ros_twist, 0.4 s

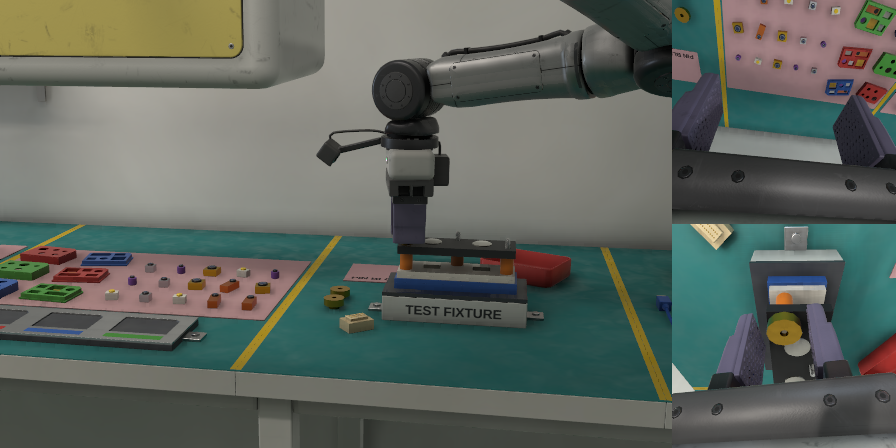R 447 -183 110, 0 0 -100, 99 17 0, 38. L 448 107 295, 0 0 -100, 0 100 0, 94. Base. Camera -658 -294 369, 96 18 -22, 18 -98 0

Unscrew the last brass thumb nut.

right_twist: {linear: {x: 0.003, y: -0.001, z: -0.004}, angular: {x: 0.00, y: 0.00, z: 0.00}}
right_gripper: {position: 0.016}
left_twist: {linear: {x: 0.000, y: 0.000, z: 0.000}, angular: {x: 0.00, y: 0.00, z: 0.00}}
left_gripper: {position: 0.094}
cmd_vel: {linear: {x: 0.000, y: 0.000}, angular: {z: 0.000}}
